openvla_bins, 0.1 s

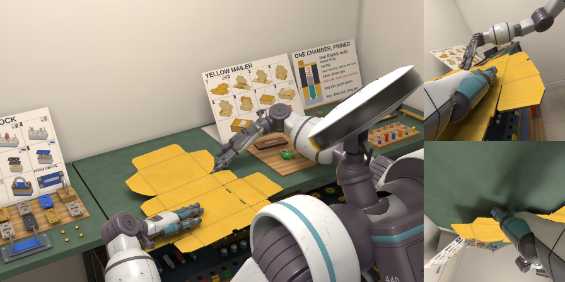R 10 -20 1871, -92 -19 -34, -25 96 12, 36, tips 73 128 92, 38 177 119, 7 192 123. L -99 325 1651, 38 70 60, -51 71 -49, 37, tips 73 -127 92, 38 -178 119, 10 -193 122. Base. Camera 1849, -5 -89 -45

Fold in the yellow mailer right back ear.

134 126 116 141 116 135 75 128 128 128 128 128 128 128 128 128 128 128 128 128 128 128 51 128 128 128 128 128 128 128 128 128 128 128 128
